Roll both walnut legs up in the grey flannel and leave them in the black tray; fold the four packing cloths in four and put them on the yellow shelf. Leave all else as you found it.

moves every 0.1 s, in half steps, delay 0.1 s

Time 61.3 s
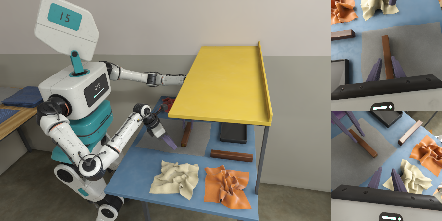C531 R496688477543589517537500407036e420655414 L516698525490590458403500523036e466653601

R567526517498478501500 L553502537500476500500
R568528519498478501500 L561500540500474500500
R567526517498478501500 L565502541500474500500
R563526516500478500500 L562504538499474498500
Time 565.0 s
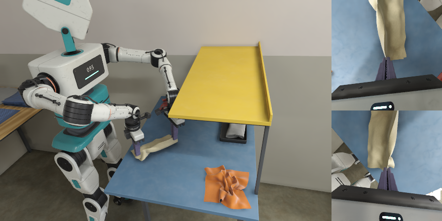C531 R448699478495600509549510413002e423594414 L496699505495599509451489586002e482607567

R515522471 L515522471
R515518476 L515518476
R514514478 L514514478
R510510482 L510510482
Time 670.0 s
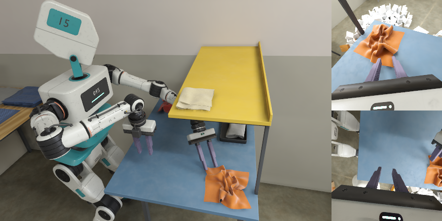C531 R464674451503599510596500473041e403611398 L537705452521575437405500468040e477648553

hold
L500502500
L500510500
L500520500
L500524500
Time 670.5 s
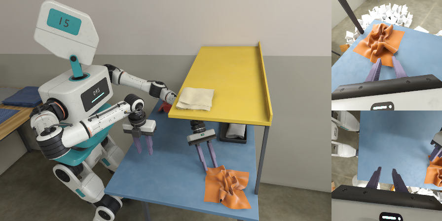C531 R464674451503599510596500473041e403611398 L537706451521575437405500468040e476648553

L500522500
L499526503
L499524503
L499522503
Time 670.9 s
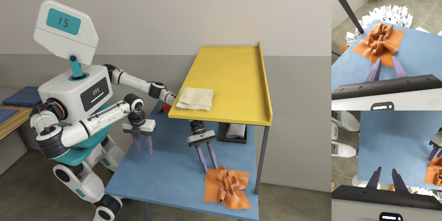C531 R464673451503599510596500473041e403611398 L537707451522573436405500468040e476650553

hold
L499520503
L499518503503500501495
hold
L499516503
hold
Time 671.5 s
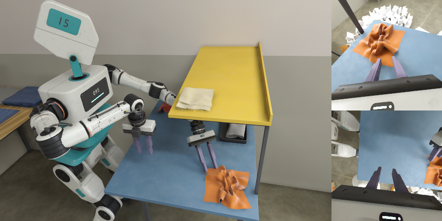C531 R464673451503599510596500473041e403611398 L537707451522573436405500468035e476650553

L499516503503500501495
hold
L499516503503500503495
hold
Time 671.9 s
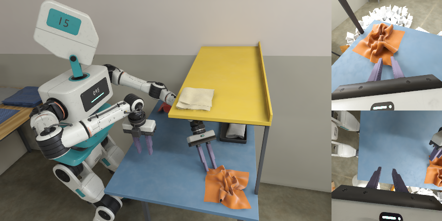C531 R464673451503599510596500473041e403611398 L537707451522573436405500468026e476650553

L499518503504500501496
hold
L499516503503500501497
hold
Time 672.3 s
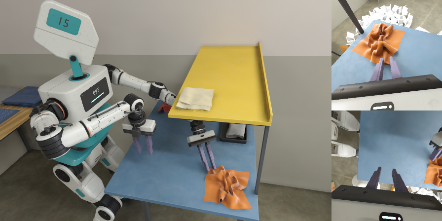C531 R464673451503599510596500473041e403611398 L537707451522574436405500468022e476650553

L499518504503500501497
hold
L499518504503500501495
hold
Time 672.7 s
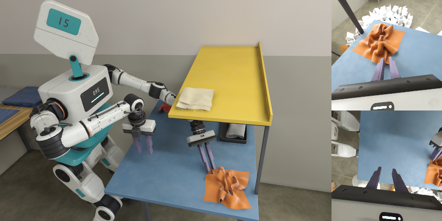C531 R464673451503599510596500473041e403611398 L537707451522573436405500468013e476650553

L499518504503500503494
L499518504503500503494
L497518503504500501495
hold
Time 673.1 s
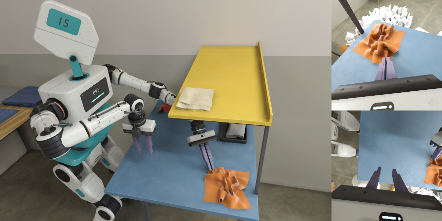C531 R464673451503599510596500473041e403611398 L537707451522573436405500468002e476650553

L497516503
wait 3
L498508501501500502500
L497512503503500503500
hold
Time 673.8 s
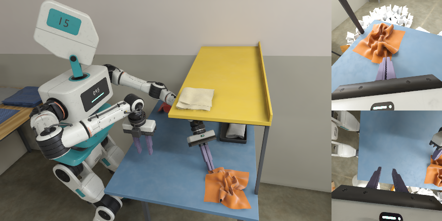C531 R464673451503599510596500473041e403611398 L537707451522573436405500467002e476650553

L497508503503502501500
L496502506
L494498508
L493494511
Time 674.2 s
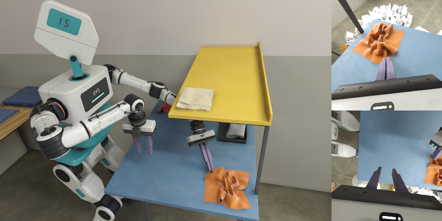C531 R464674451503599510596500473041e403611398 L537707452521574436405500468002e476650553

L490490514
L488490519501502502500
L483490523
L480492526501502502500
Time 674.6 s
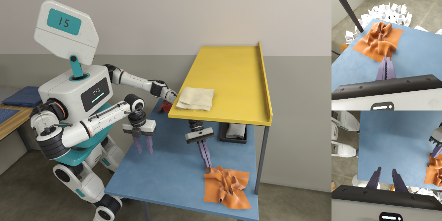C531 R464674451503599510596500473041e403611398 L535705455520575437405499469002e477649558

L476494529
L475496530503506501500
L475498530503508501500
L473498531503508501500
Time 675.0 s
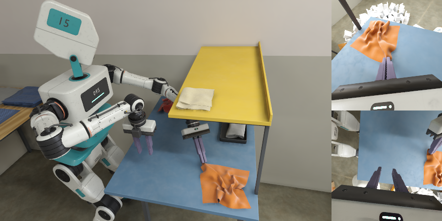C531 R464674451503599510596500473041e403611398 L529703462519576437404500471002e479650568

L471498533503510501500
L470498534503510501500
L468498535503510501500e499494545
L464498538503512501500
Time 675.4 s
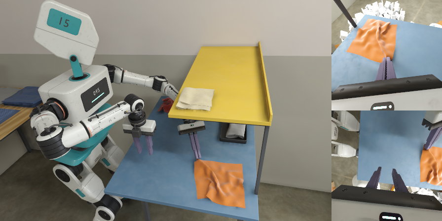C531 R464674451503599510596500473041e403611398 L523703469514577437403500477002e479650577

L465498540503512501500
L463500540503510501500
L463500540503510501500
L464500542503510501500
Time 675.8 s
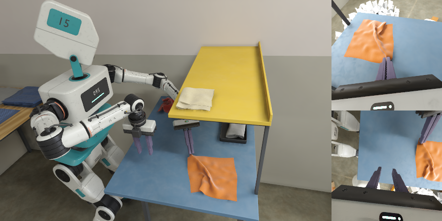C531 R464674451503599510596500473041e403611398 L515703478510578438401500485002e478649587

L464500542503512501500
L463500540503512501500
L465500540503510501500
L466500542504510501500
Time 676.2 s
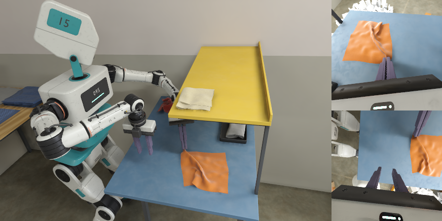C531 R464674451503599510596500473041e403611398 L507702487504579439400500492002e475649596

L466500542504512501500
L466502542504512501500e490486533
L468502541504512501500
L468500541504512501500
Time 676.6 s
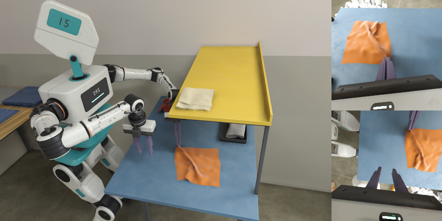C531 R464674451503599510596500473041e403611398 L501703495501581441400500499002e473647605

L466502542505512502500
L466502543507512502500
L468500543506512500500
L468500543504512501500
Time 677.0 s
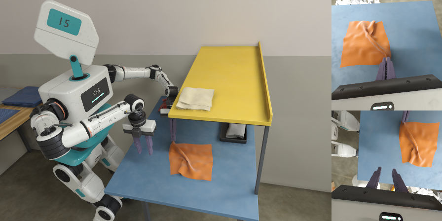C531 R464674451503599510596500473041e403611398 L493703505495583445400500509002e470645612

L470502542504512501500
L474502541504512501500
L475502538504512501500
L479502537504510501500
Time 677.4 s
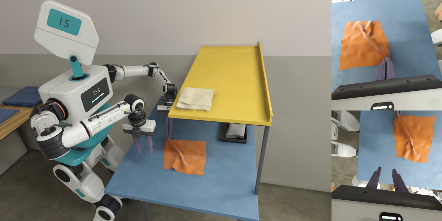C531 R464674451503599510596500473041e403611398 L487703513491585447401500516002e466643619

L481502536504508501500
L483502536504508499500
L485502535504508499500
L488504532504506501500
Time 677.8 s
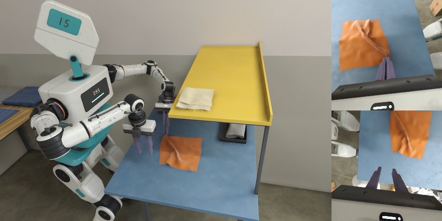C531 R464674451503599510596500473041e403611398 L483703522488586451403500523002e462642624

L490504527503504501500
L495502521502504499500
L496502514
hold
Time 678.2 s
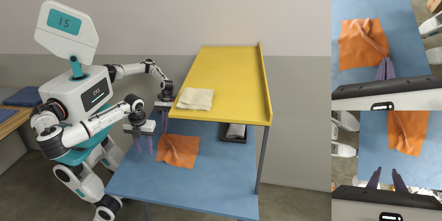C531 R464674451503599510596500473041e403611398 L481704528487587453404499526002e459640627

hold
hold
R503506508500498500500
R506512517500496500500
R511518526500496500500
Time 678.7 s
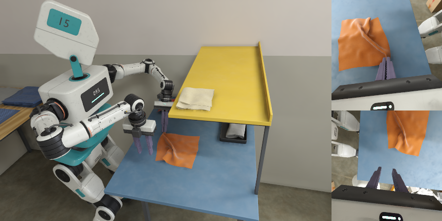C531 R464674451503599510596500474041e404612398 L481704528486587453404499527002e458640628

R515522531500496500500
R516526535500494500500
R517526536500492500500
R516526535500492500500
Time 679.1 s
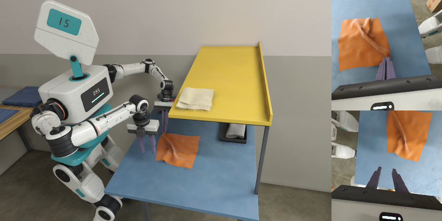C531 R467678457502599510597500477041e409613402 L481704528487587453404499526002e458640628

R516526533501494497500
R515526531501494497500
R512524528500494500500e522502522
R513522525500494500500e519506519 L501500502
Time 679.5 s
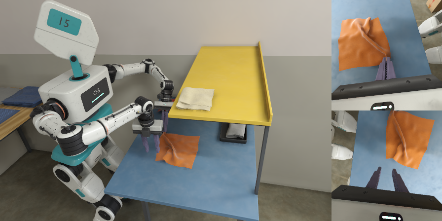C531 R471684465502599511599500483041e415616406 L481704528487587453404499527002e458640628

R513522525500494500500e519512519
R510524522500494500500e517508517 L500500500
R509522520e513508514
R508520518501496497500
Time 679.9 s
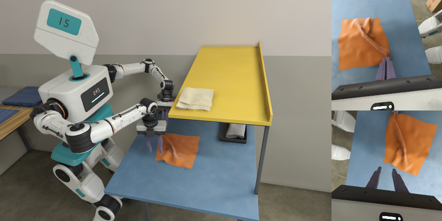C531 R473689470501599510599501487041e419618411 L481704528487587453404499526002e458640628

R510520518
R508522516500498500500
R507520514
R506518511500498500500
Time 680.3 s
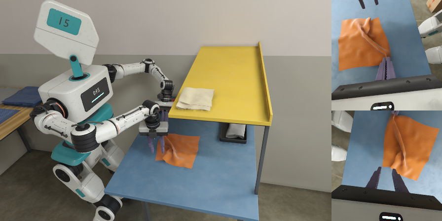C531 R475694474501599511599500489041e422620414 L481704528487587453404499526002e458640628

R505516509
R505512507500498500500
R503506503
R501502502
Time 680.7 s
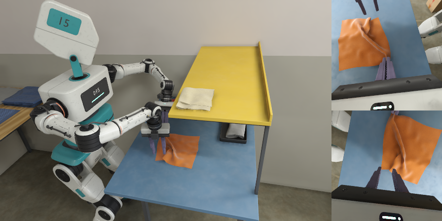C531 R476697476501599511600500491041e424622416 L481704528487587453404499526002e458640628

hold
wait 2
R496504501500500500497
R491508503
R486512503
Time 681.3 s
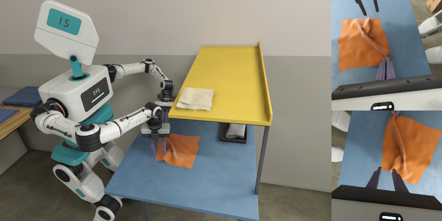C531 R476698477501599511600500491041e424623416 L481704528487587453404499526002e458640628

R484514503497498499500
R484516503
R487518505498498501500
R492518503
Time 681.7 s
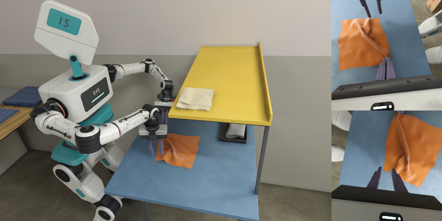C531 R473701478501600509600499492038e423624415 L481704528487587453404499526002e458640628

R494518502
R496518501
R498518501
R502514499
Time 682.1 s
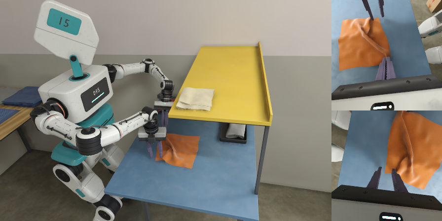C531 R472705478501600509600500492038e423626415 L481704528487587453404499526002e458640628

R504510499
R508506499
R515504501
R517500500
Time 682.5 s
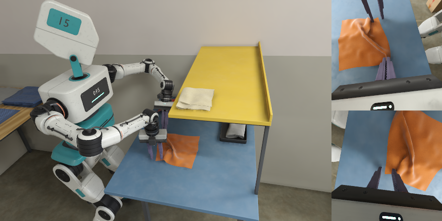C531 R472707478501600509600500492038e424627416 L481704528487587453404499526002e458640628

R515500499
R512500498e504492505
R512500498
R510498499
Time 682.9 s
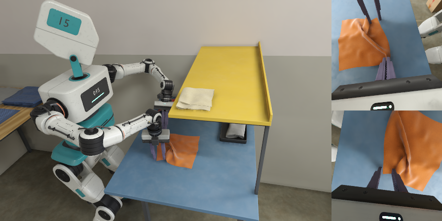C531 R475708478501600509600500492038e425627417 L481704528487587453404499526002e458640628

R504500501
hold
R502500499
hold
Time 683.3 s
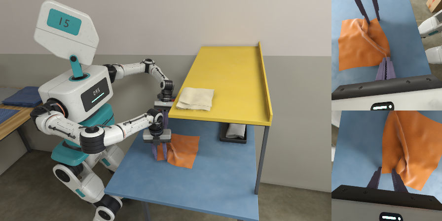C531 R477708478501600509600500492038e425627418 L481704528487587453404499526002e458640628

hold
R503500501500496500500
R506500504500494500500
R508500504500492500500
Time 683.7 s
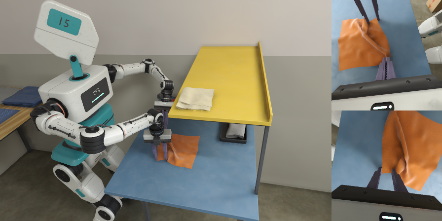C531 R478708478501600509600500494038e426627418 L481704528487587453404499526002e458640628

R508498504500492500500
R508498504500492500500
R508500504500492500500
R505500502
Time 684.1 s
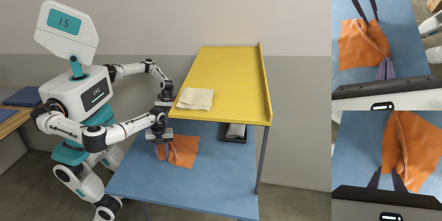C531 R479707479500600509600500500038e427627420 L481704528487587453404499526002e458640628

hold
hold
R500504500
R500506500499498498500
R499508498499496498500
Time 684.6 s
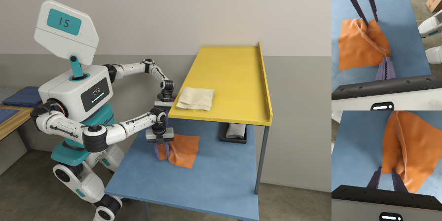C531 R480707479500600509600500501038e427627421 L481704528487587453404499526002e458640628

R499508498500496500500
R496506499
R494504500500498500500
R487504498500500500500
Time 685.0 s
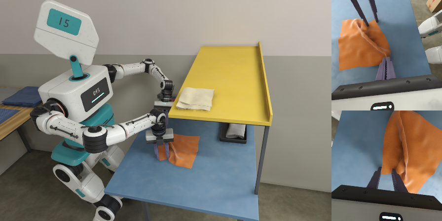C531 R479709479500600509600499504038e427628420 L481704528487587453404499526002e458640628

R480502498499504503500
R476502498499506503500
R475504496500506500500
R477504495500506500500
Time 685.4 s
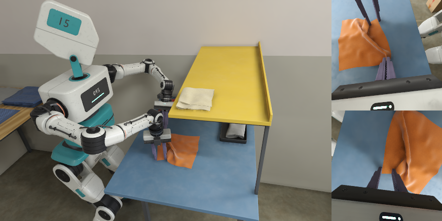C531 R476709478500600508600500502038e426628419 L481704528487587453404499526002e458640628

R482502498501506502500
R489498500
R496492499501502502500
R500490500
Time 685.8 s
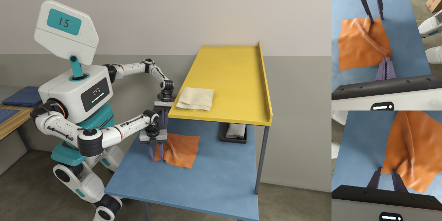C531 R472709478501600509600499498038e424628416 L481704528487587453404499526002e458640628

R503492501500502500500
R507496502
R511498500500502500500
R511500500
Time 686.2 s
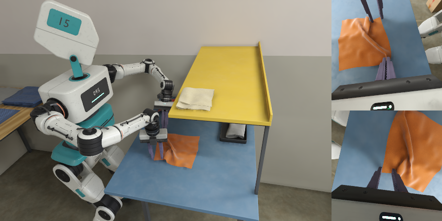C531 R473707478501600509600499497038e424627416 L481704528487587453404499526002e458640628

R509500501
hold
R503500501
hold
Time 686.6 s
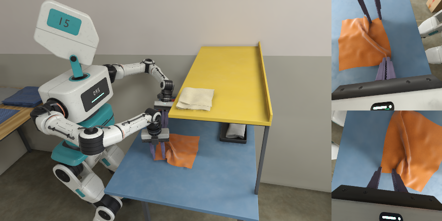C531 R475707478501600509600500496038e425627417 L481704528487587453404499526002e458640628

hold
R500502500
R501508502
R503516503
R503518503
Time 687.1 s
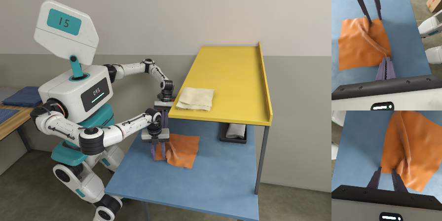C531 R475708478501600509600500496038e425627417 L481704528487587453404499526002e458640628

R501516502
hold
R500514500
R500512500
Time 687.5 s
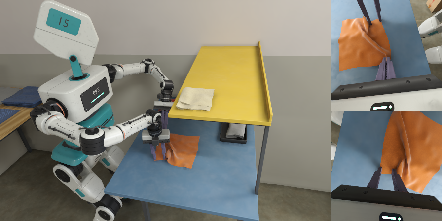C531 R475709479501600508600499496038e425628418 L481704528487587453404500526002e458640628

R500510500
hold
R500510500500502500496
R500508500
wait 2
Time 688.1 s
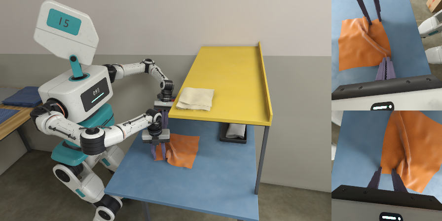C531 R476709479501600508600499495034e426628418 L481704528487587453404499526002e458640628

R500510500502498499496
hold
R498510501501500502497
hold
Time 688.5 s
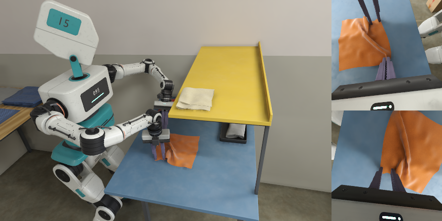C531 R476709479501600508600499496030e425628418 L481704528487587453404499526002e458640628

R498510501500500500497
hold
R497508499500500500496
hold
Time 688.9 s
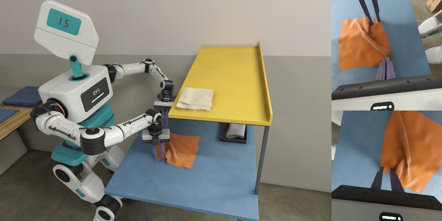C531 R476709479501600508600499496025e426628418 L481704528487587453404499526002e458640628

R497510499501500502495
hold
R498510501501500502496
hold
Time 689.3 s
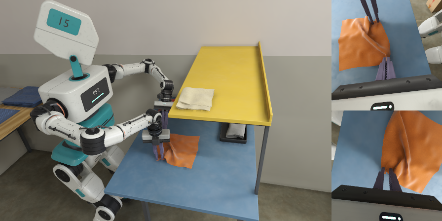C531 R476709479501600508600499496016e426628418 L481704528487587453404499526002e458640628

R497510499500500500494
R497510499500500500494
R497510499501500502500
hold
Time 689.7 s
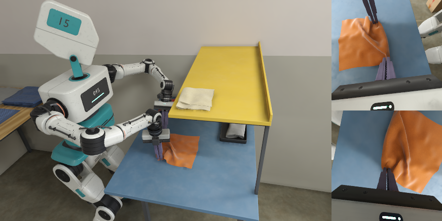C531 R476709479502600508600499496004e426628418 L481704528487587453404499526002e458640628

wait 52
R496506499
R496504499
R497498499501500502495 L500498500
R497492499 L500496500
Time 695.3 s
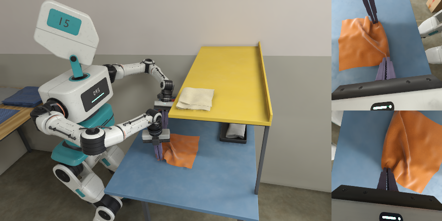C531 R476709479501600508600499496003e425628418 L481704528486587453404499526002e458640628

R499486498500504500500 L500494500500498500500
R497482499499506498500 L502490499501496497500
R497476499499506498500 L502486499501494497500
R495474498501508497500 L502482499501494497500
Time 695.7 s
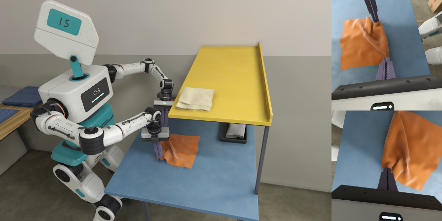C531 R475705479502600508600499493002e425627418 L481702528489588453403500524002e458639628

R492470496501510497500 L502476499501494497500
R492468496499510498500 L502472499501492496500
R493468498500508500500 L502472499501492496500
R492468496500508500500 L502470499501494497500
